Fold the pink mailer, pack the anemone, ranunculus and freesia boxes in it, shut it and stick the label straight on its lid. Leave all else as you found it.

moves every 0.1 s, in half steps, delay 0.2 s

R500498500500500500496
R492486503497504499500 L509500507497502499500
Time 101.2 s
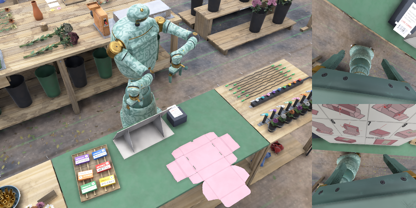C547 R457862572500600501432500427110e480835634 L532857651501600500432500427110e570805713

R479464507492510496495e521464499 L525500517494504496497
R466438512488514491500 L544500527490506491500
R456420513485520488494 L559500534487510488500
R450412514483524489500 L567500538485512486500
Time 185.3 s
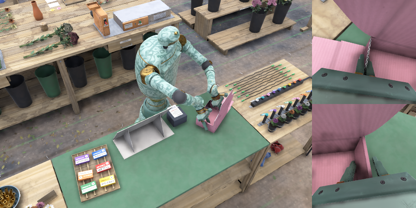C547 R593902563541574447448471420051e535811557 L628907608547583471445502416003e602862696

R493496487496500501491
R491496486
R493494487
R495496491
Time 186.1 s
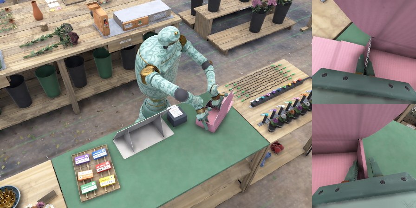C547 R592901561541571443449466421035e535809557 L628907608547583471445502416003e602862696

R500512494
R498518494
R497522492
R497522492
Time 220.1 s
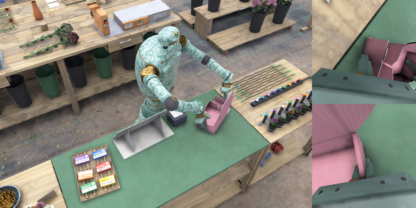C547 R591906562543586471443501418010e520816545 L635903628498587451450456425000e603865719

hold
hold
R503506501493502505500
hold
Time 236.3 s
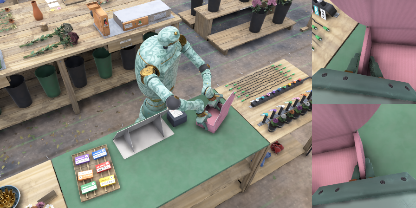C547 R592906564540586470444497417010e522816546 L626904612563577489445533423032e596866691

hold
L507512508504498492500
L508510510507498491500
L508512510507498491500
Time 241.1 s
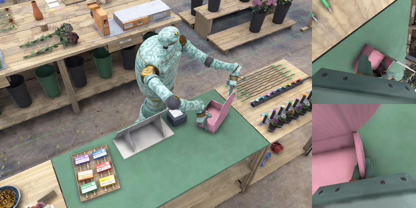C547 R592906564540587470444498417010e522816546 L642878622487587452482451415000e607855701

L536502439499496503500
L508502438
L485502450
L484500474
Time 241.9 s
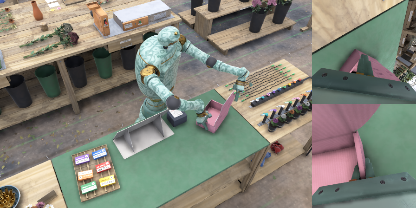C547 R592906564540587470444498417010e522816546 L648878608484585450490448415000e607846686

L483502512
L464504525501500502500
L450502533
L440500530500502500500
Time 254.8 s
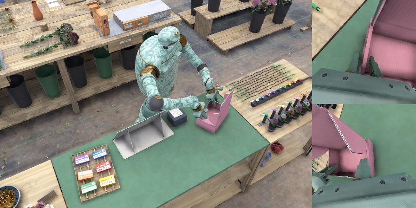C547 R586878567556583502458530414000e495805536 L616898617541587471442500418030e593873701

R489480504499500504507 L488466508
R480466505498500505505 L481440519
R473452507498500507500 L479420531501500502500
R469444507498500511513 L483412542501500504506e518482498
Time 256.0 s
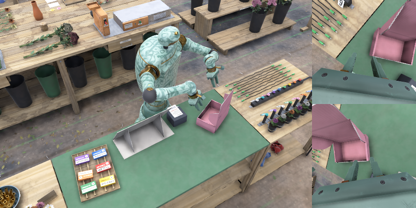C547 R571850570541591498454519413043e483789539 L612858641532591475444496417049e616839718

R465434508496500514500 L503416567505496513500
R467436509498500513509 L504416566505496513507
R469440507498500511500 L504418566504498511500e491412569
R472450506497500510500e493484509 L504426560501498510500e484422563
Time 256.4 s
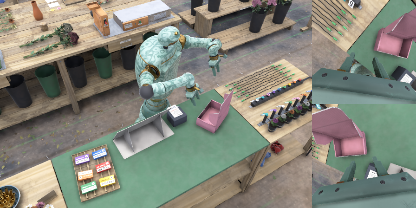C547 R564836571533594496453513413060e480782542 L613841655525594478446494416060e618820731

R479462505498500507500 L502440548501498508500e483442548
R486474503499500504500 L501460532502498506500e487462530
L501480515
hold
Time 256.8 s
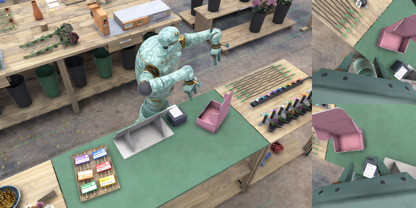C547 R558827572528596495452509413060e478780543 L614828666519596479447492415060e615808741

L500500500501500502500
hold
R498498501
hold
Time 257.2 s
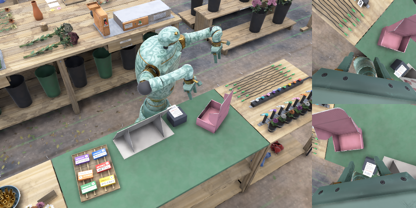C547 R558826572527596495452509413060e478779543 L614826667518596480448492415060e615807742

hold
L498498501
hold
hold
L498500501
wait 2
B499498499
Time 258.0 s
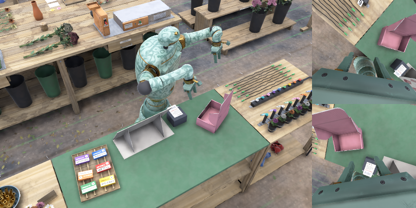C547 R558826572527596495452509413060e478779543 L614826667518596480448492415060e615807742

B497494498
B494489496
B491485494
B488480492
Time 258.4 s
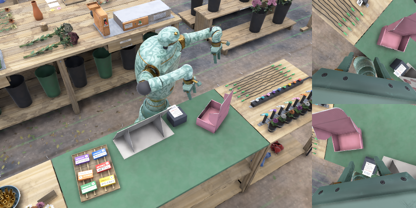C547 R555826571527596495451509413060e475779542 L612827665517596480447492416060e613807739

B486476491
B484472489
B482469488
B480465487
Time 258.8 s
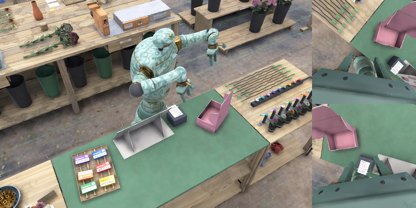C547 R543826563527596494449509414060e462779537 L602826657517596479445492417060e605807731

B479462486
B477459484
B475457483
B474456483
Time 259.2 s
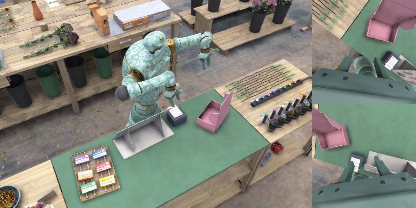C547 R522826552526596493446509417060e440779530 L585826643516596478441492419060e591807717

B473455482
B473453482
B473452482
B473453482
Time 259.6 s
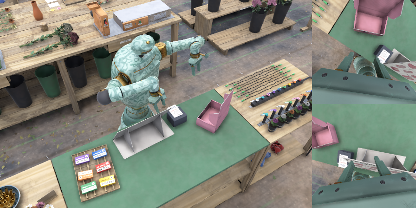C547 R496826540526596491441509420060e413779522 L564826628515596478437492423060e574807701

B473454482
B474455482
B474456483
B476459484
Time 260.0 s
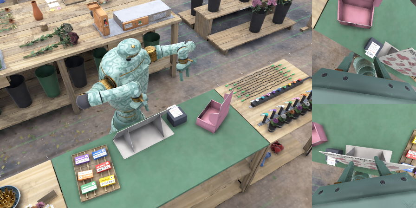C547 R470826529526596490437509423060e386779515 L541826613514596477433492426060e556807686

B477460485
B479463486
B481466487
B483471488
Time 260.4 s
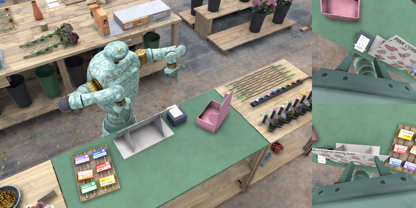C547 R446826521525596489434509426060e362779511 L521826601513596476430492429060e539807673

B485474490
B487478492
B490482493
B493487495
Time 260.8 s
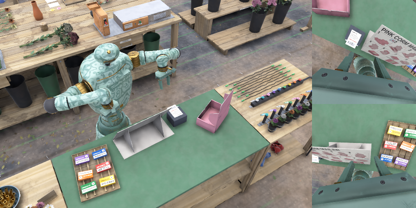C547 R430826516525596488432509428060e345779508 L508826594512596476428492431060e528807665

B496492497
hold
hold
hold
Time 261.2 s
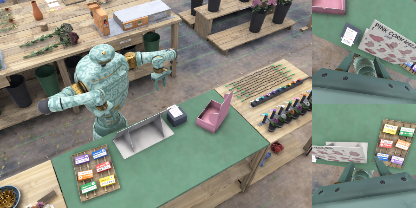C547 R424826514525596488431509428060e340779507 L503826591512596476427492432060e524807663

hold
hold
R489522498501504502505
R477548495504508505513
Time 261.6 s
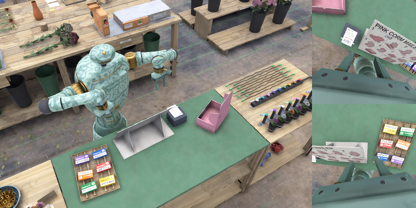C547 R425826514525596488431509428060e340779507 L504826591512596476427492432060e524807663

R466572493507514508500
R457586492508516510508
R455592493506516511500
R455592493506516511508
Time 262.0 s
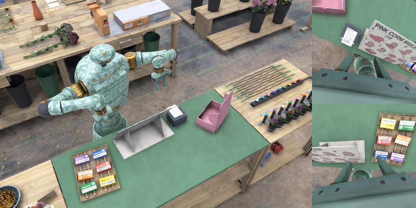C547 R418840513519598490424508435081e337786505 L504826591512596476427492432060e524807663

R454592491508518510500e477556489
R454592491508518510508e478556491
R454592491508516510500e476558493
R455592493506516511507e479558495
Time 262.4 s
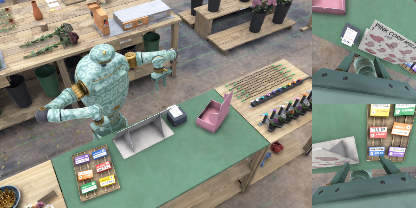C547 R409860511510599494416505446097e332797503 L504826591512596476427492432060e524807663

R457592492506518511500e480556497
R459586491506516511504e484550502 Le501504497
R466570493505512509500e484536502
R473550495504510505500e491520503
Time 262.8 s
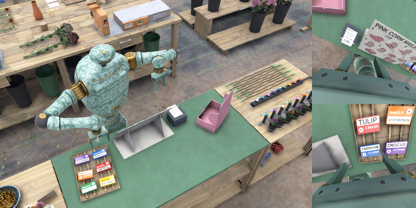C547 R400879509502600498410501456108e328809502 L504826591512596476427492432060e524808663

R485526499
R496508499
hold
hold
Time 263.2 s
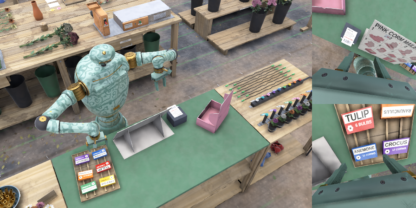C547 R396886508500600500408500460108e327812503 L504826591512596476427492432060e524807663

R497524499
R494552496
R494564494e505526496
R494562496
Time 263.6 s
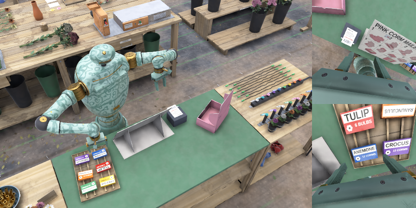C547 R396892507500600500408500460108e328813502 L504826591512596476427492432060e524808663

R495554498500500500500
R498542501
R498524501
R498508501
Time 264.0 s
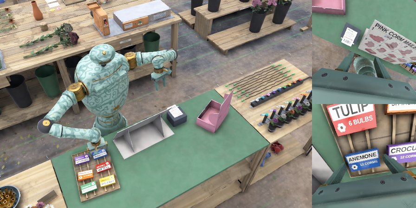C547 R395904507500600500408500460108e330818501 L504826591512596476427492432060e524807663

R500500500
R501500502500500500497
hold
R500498500500500500497
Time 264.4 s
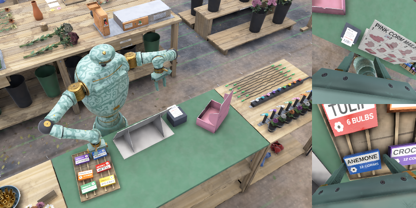C547 R395905507500600500408500460105e330818501 L504826591512596476427492432060e524807663

hold
R498498501500500500497
hold
R500500500500500500497
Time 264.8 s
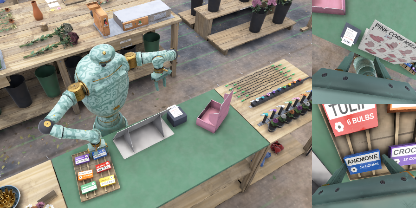C547 R395905507500600500408500460099e330818501 L504826591512596476427492432060e524808663

hold
R500500500500500500497
hold
R498498501500500500497
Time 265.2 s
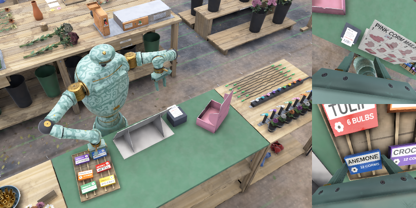C547 R395905507500600500408500460095e330818501 L504826591512596476427492432060e524808663

hold
R501494502500500500497
R501474502
R499452496500500500497
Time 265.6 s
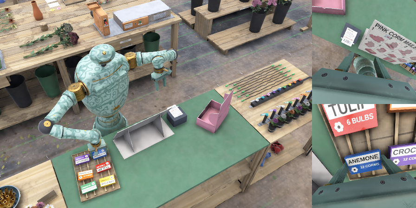C547 R395904507500600500408500460094e330818501 L504826591512596476427492432060e524808663

R491442480500502500500
R482446460500506500500
R470460434500510500500
R463472413500512500500
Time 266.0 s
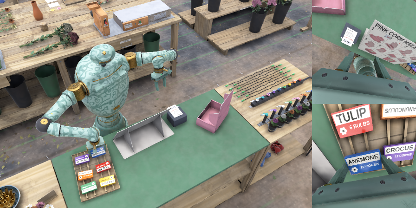C547 R393894503500600500408500462094e325816504 L504826591512596476427492432060e524808663

R460478406500512500500
R460480406500512500500
R460480406498512501500
R462482410498512501500
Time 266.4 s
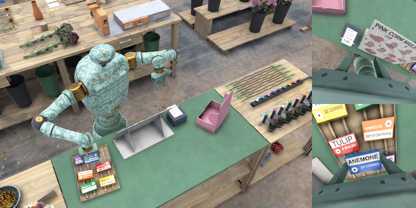C547 R385889483500600501405500470094e319816507 L504826591512596476427492432060e524808663

R468484427498510501500
R476488445498508501500
R487494471
R497498491
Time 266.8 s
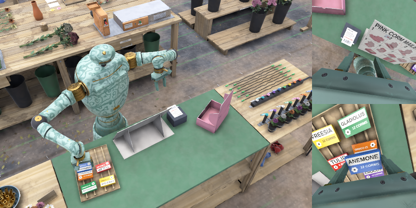C547 R378885468500600500403501477094e319815507 L504826591512596476427492432060e524808663

R500498500
hold
R498502501
R498524501
R500546500
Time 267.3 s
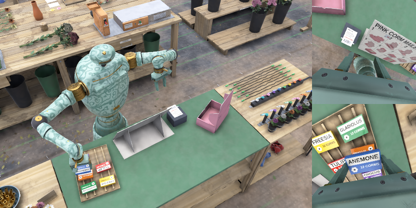C547 R378885466500600500403500478094e319815507 L504826591512596476427492432060e524808663

R500556500e516502490
R500552500
R500540500
R498532501500500500516
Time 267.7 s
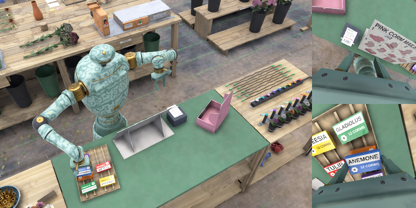C547 R378895466500600500403500478094e322816505 L504826591512596476427492432060e524807663

R500516500
hold
hold
R498494501
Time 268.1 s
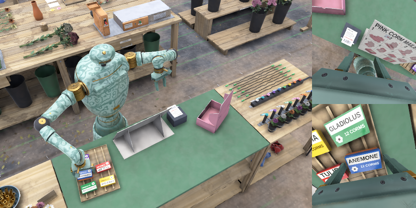C547 R378900466500600500403500478110e323817504 L504826591512596476427492432060e524807663

R500472500
R508448499
R537442491500496500500
R570452482500494500500
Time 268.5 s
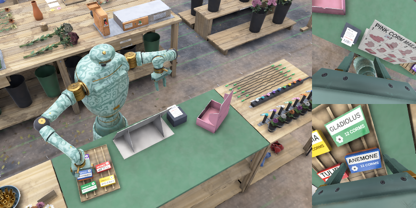C547 R378897466500600500403500478110e322816505 L504826591512596476427492432060e524807663

R592470474500494500500
R602484470500494500500e601482462
R604490470500492500500
R600490471498492501500
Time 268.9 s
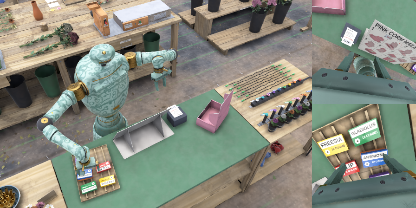C547 R393888462500600500403500474110e337812499 L504826591512596476427492432060e524807663

R584492479498494501500
R560494485499496498500
R531498491499498498500
R509500497
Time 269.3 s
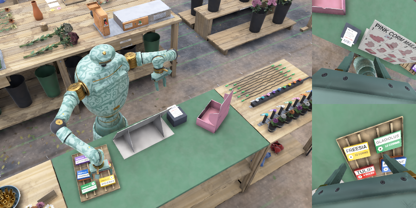C547 R413887457499600500405499469110e356812495 L504826591512596476427492432060e524807663

hold
hold
R498524501
R500552500
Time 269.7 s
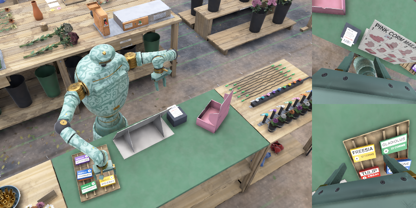C547 R415887456500600500405500469110e357812495 L504826591512596476427492432060e524808663

R500564500
R500562500
R498554501
R501544502
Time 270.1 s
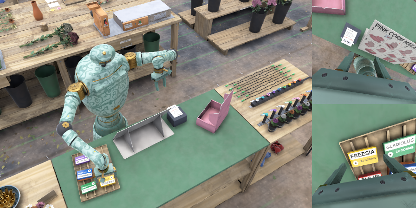C547 R415899456500600500405500469110e360818495 L504826591512596476427492432060e524808663

R500524500
hold
hold
R498498501500498500497
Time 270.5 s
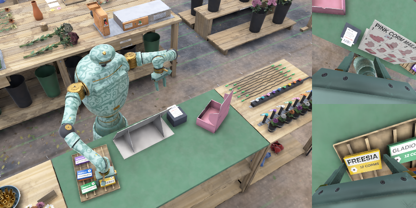C547 R416905456500600500405500469110e361821495 L504826591512596476427492432060e524808663

hold
R500500500500500500497
hold
R499498503500500500497
hold
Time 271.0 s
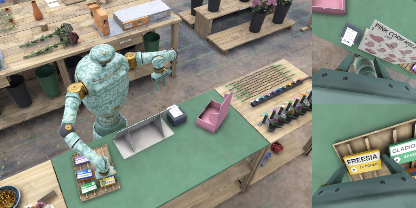C547 R415905456500600500405500468105e361821495 L504826591512596476427492432060e524808663

R500498500500500500497
R500500500
R500500500500500500497
hold
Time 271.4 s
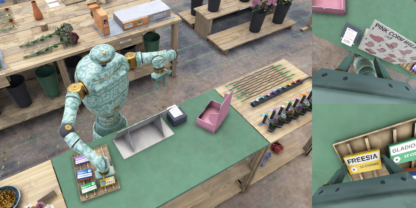C547 R416905456500600500405500468099e361821495 L504826591512596476427492432060e524808663

R498498501500500500497
hold
R500494500500500500497
R500474500
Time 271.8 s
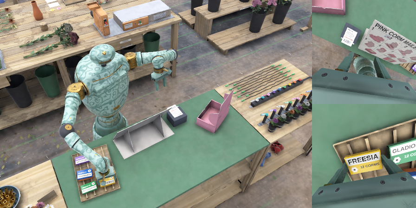C547 R415905456500600500405500468095e361821495 L504826591512596476427492432060e524808663

R498450501500500500497
R493434505
R483432506500502500500
R454444514500504500497
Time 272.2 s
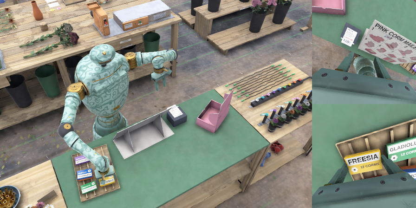C547 R415898456500600500405500468094e359817495 L504826591512596476427492432060e524808663

R425460522500506500500
R406470527502506499500
R398476530502508499500
R398478530500508500500
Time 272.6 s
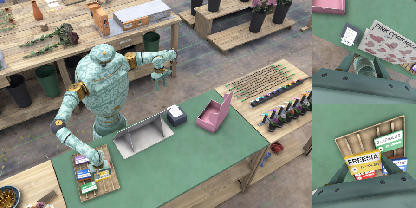C547 R404887459500600500404500471094e342812497 L504826591512596476427492432060e524808663

R404480530501506502500
R422484526503506501500
R441488519
R467494509
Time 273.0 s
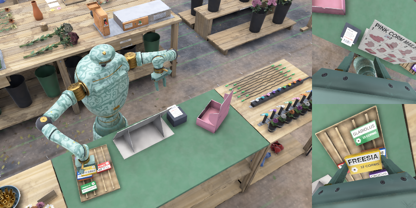C547 R384883465500600500403500476094e323813505 L504826591512596476427492432060e524808663

hold
hold
hold
R498522501
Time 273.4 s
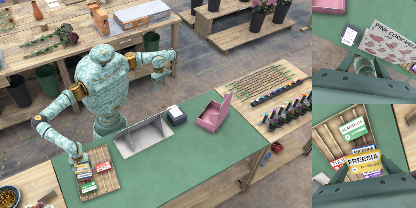C547 R378882466500600500403500477094e319814507 L504826591512596476427492432060e524808663

R496546501
R496556501
R497550499
R498542501
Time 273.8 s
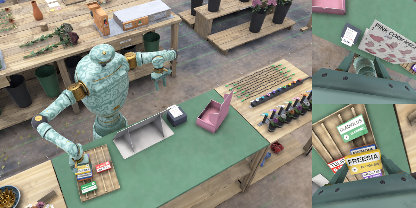C547 R378888466500600501403500477094e320816506 L504826591512596476427492432060e524808663

R498532501499500498516
R498516501
hold
hold
